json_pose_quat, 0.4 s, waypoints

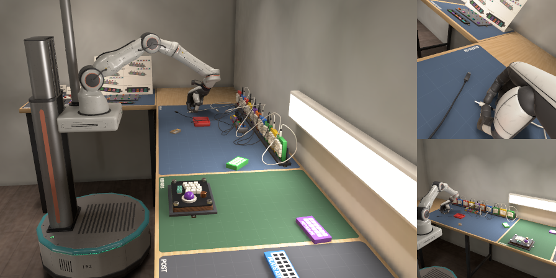R 597 275 4, -19 -7 -98, -36 93 0, 0, tips 25 53 154, 26 77 157, 9 62 99, -14 58 88, -30 56 80. Base. Camera 420 -1955 659, 12 93 -35, 99 -12 1
{"arm": {"position": [0.597, 0.275, 0.004], "rotation": [0.102, 0.185, -0.977, 0.018], "gripper": 0.000, "thumb": [0.025, 0.053, 0.154], "index": [0.026, 0.077, 0.157], "middle": [0.009, 0.062, 0.099], "ring": [-0.014, 0.058, 0.088], "little": [-0.030, 0.056, 0.080]}, "base": [0.000, 0.000, 0.000]}

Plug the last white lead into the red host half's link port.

{"arm": {"position": [0.601, 0.276, 0.047], "rotation": [0.099, 0.184, -0.978, 0.016], "thumb": [0.025, 0.059, 0.152], "index": [0.027, 0.071, 0.154], "little": [-0.030, 0.057, 0.079]}}
